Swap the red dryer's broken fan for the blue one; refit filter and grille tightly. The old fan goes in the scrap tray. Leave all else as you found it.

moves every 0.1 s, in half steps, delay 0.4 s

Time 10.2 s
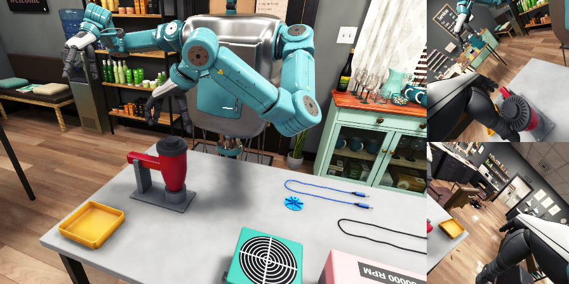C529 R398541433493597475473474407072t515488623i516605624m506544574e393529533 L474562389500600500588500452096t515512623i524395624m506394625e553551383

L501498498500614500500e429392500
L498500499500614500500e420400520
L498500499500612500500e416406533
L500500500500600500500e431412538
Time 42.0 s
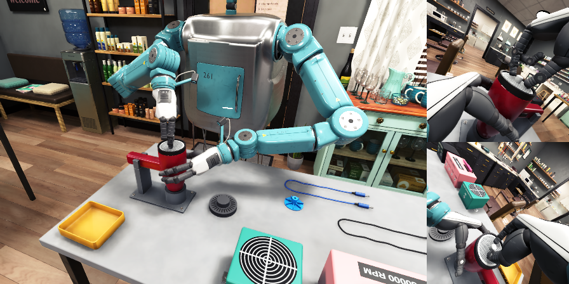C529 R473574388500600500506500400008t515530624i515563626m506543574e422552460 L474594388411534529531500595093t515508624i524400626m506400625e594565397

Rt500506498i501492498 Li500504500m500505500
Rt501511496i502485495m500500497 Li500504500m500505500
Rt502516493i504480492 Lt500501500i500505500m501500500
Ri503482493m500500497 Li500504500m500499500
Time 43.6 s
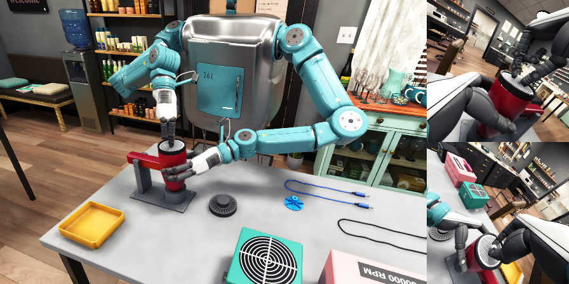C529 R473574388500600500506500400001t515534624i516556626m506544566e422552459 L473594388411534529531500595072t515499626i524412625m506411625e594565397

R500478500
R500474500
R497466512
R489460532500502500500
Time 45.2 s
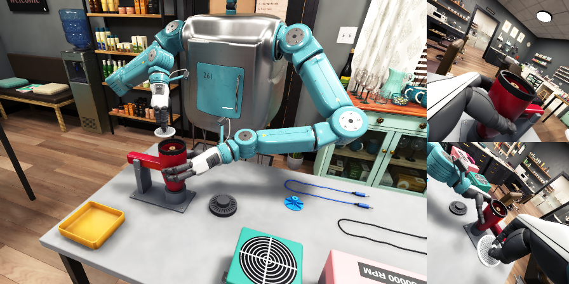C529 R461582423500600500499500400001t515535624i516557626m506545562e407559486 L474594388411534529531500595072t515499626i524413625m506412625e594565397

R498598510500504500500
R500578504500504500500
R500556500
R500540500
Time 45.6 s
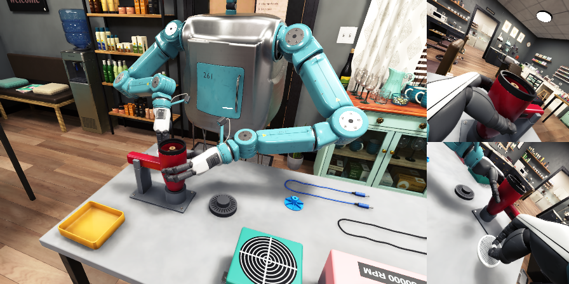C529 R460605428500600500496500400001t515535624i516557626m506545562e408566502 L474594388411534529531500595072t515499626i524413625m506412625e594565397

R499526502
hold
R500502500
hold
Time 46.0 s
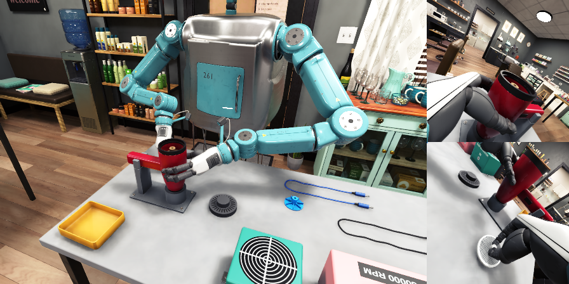C529 R459620429500600500494500400001t515535624i516557626m506545562e411571508 L474594388411534529531500595072t515499626i524413625m506412625e594565397

hold
hold
hold
hold
R500498500t501509497i502491497
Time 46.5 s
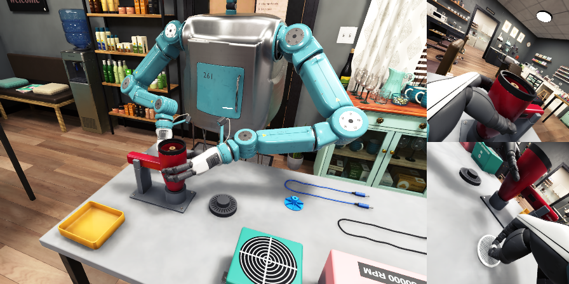C529 R459623429500600500494500400001t515535624i516557626m506545562e412572509 L474594388410534529531500595072t515499626i524413625m506412625e594565397

Rt500499500i500499500
R500498500i500501500
R500498500t500499500i499502500
Rt500499500
R500498500t500498500i499503500
R500496500t500492500i499509499m500499504
R500490500t500492500i499510500e494494495
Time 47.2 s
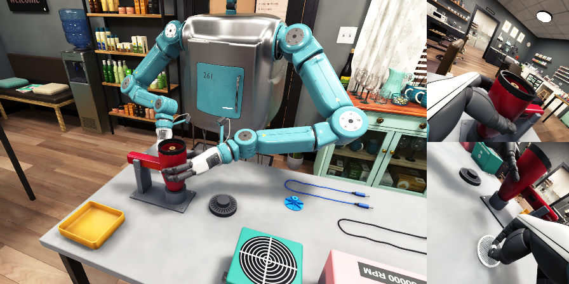C529 R459622429500600500494500400004t515533625i516558626m506545562e412572509 L474594388410534529531500595072t515499626i524413625m506412625e594565397

R500476500t500494500i500507500m500499508e490490493
R500456500t500498500i500503500m500500504e487488490
R502432496500498500500m500500503e484484482
R502412490500496500500m500500502e483478470
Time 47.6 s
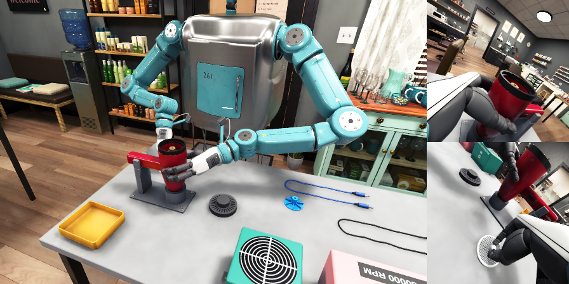C529 R459622429500600500494500400008t515530625i515562626m506545563e412572508 L474594388410534529531500595072t515499626i524413625m506412625e594565397

R506402483500494500500m500500502e486476454
R509400476500494500500m500500502e491476440
R512402466500494500500m500500502e497476428
R515406459500494500500m500500502e504472418
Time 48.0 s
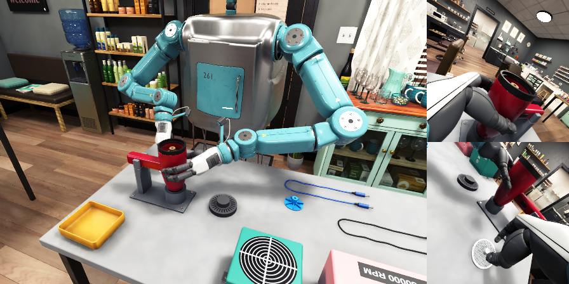C529 R459613429500600500494500400017t515525624i515569626m506544569e409569506 L474594388410534529531500595072t515499626i524413625m506412625e594566397

R518410449500494500500m500500502
R519416441500496500500m500500502
R523422433500496500500
R526430426500494500500
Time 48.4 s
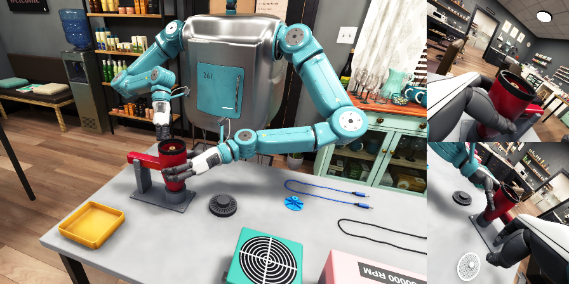C529 R461593424500600499498499400016t515525625i515569626m506543571e407564494 L474594388410534529531500595072t515499626i524413625m506412625e594566397

R530440419500494500500
R529454416500494500500
R528474418
R524494430498498499500
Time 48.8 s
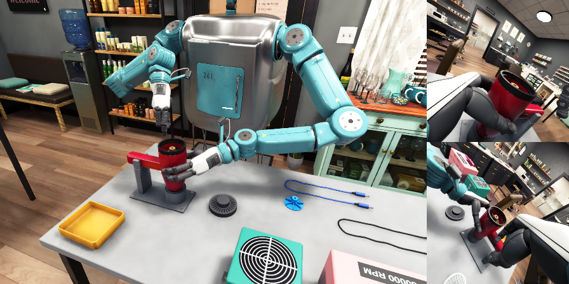C529 R465575412500600500502500400016t515525625i515569626m506543574e411557476 L474594388410534529531500595072t515499626i524413625m506412625e594566397

R515514454498498499500
R505526480
R500520496
hold
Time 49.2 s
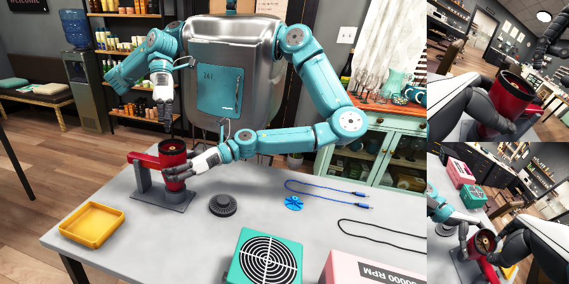C529 R471565395500600501506501400016t515525625i515569626m506543574e419550460 L474594388410534529531500595072t515499626i524413625m506412625e594566397

hold
hold
hold
hold
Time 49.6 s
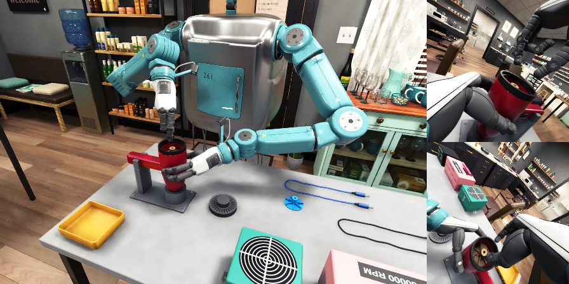C529 R473568388500600500507500400016t515525625i515569626m506543574e422550458 L474594388411534529531500595072t515499626i524413625m506412625e594566397

hold
Rt500501500i500499500
R500502500t501506499i501494499
Rt500503500i500497500
Rt500504499i500496499
Rt501509498i501492498m500500498
Rt500501500i500498500m500501500
R499508502t501505499i501494499m500500499
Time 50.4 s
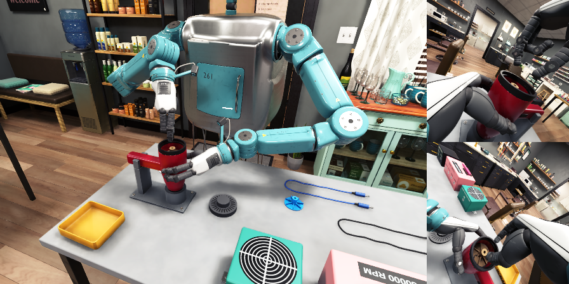C529 R473569388501600500507500400012t515527624i516566625m506543574e422551458 L474594388410534529531500595072t515499626i524413625m506412625e594566397

R501524503496500500500t499495501i499505501m500500502
R501538503i499503501
R502544501494500499500
R500538500494500499500
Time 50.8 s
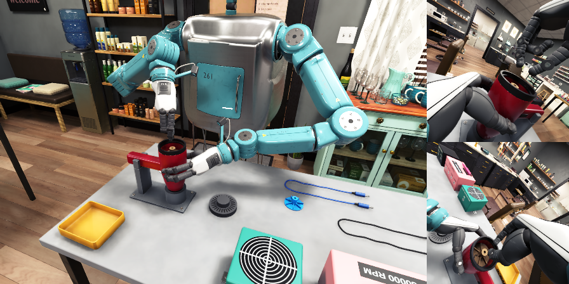C529 R473569388501600500507500400005t516532623i516562624m507543573e422551458 L474594388410534529531500595072t515499626i524413625m506412625e594566397

R499530502496500500500
R499520502497500501500
hold
hold
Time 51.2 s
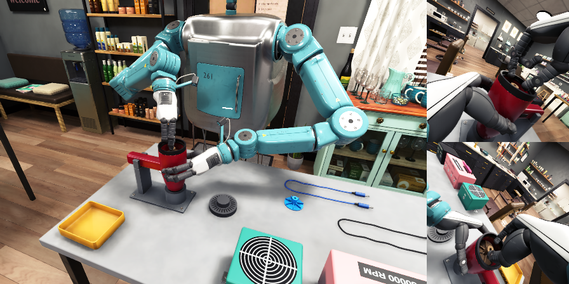C529 R473577388501600496507496400010t515529624i515565625m507543575e422555461 L474594388411534529531500595072t515499626i524413625m506412625e594566397

hold
Rt500504500i500494500
hold
Rt500504500i501494500
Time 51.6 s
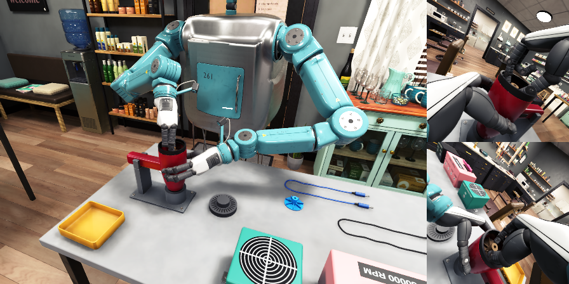C529 R473580389500600495507495400010t515529624i515565626m507543575e422558464 L474594388410534529531500595072t515500626i524413625m506412625e594566397

Rt500501501i501494500
R501500498t500505499i501492498m500500499
Rt501513496i502486495m500500497
Rt502520492i503481491
Rm500500497
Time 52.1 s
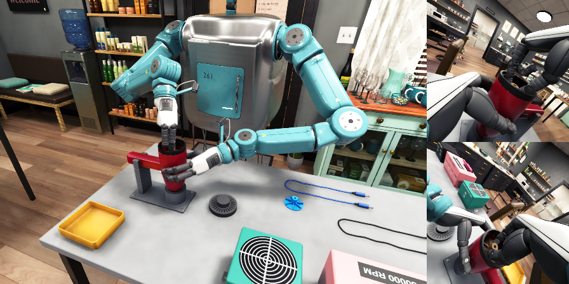C529 R473580389500600495507495400005t515531624i516560626m507543575e422558464 L474594388410534529531500595072t515499626i524413625m506412625e594566397

Rt502521493i504481492m500500497
R500496500m500500497
R500494500m500500497
R502490501
R502488501t504520493i498480492m500500497
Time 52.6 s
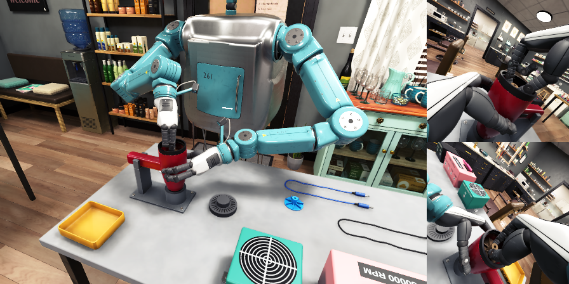C529 R473580388500600495507495400003t515532624i516557625m507543571e422558463 L474594388410534529531500595072t515499626i524413625m506412625e594566397

R502486501t506519493m500500497
R500484500 Lt501488501i500508500m499509500
R500484500t507520493i504480492m500500497
R500486500
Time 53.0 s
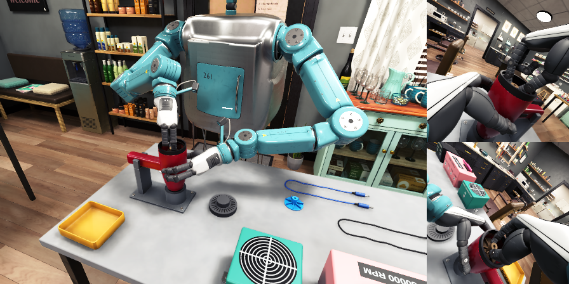C529 R473579389500600495506495400001t513534624i522557626m507543568e422557463 L474594388410534529531500595072t515500626i524413625m506412625e595566397

R502486501
R502486501t503520493i500479491m500501499e496486494
R502486501
R500482500
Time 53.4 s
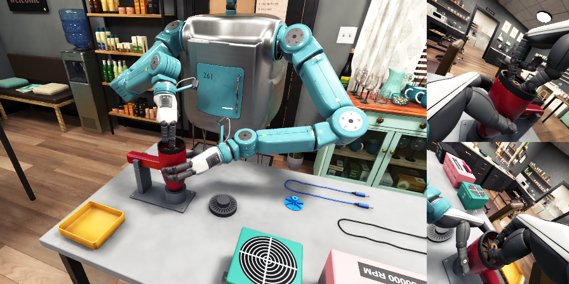C529 R473577388500600495506495400003t516533624i518558626m507544564e422557463 L473594388410534529531500595072t516500626i525413625m506412625e594565397

R500484500
R500480500
R501478503
R499478502
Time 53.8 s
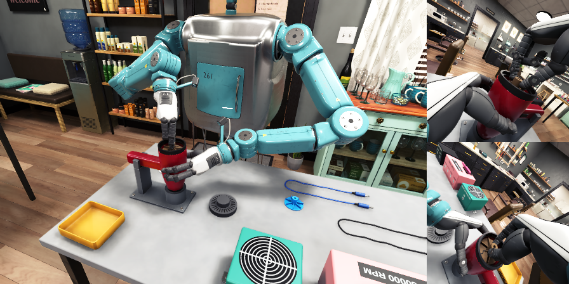C529 R473575388500600494507494400003t516533624i516558626m507544563e421555462 L474594388410534529531500595072t516500626i525413625m506412625e595565397

R498472499
R500478500
R500490500
hold
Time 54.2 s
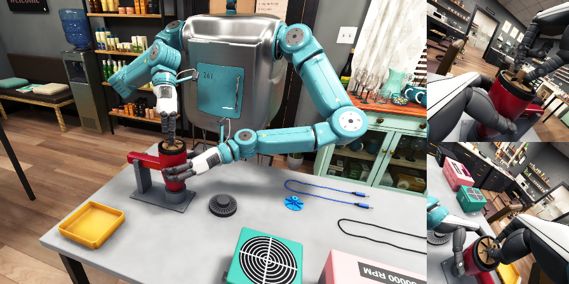C529 R473571389500600494507494400003t517533624i516558626m507544563e421553461 L474594388410534529531500595072t516499626i524413625m506412626e594566397

hold
hold
hold
Lt499488501
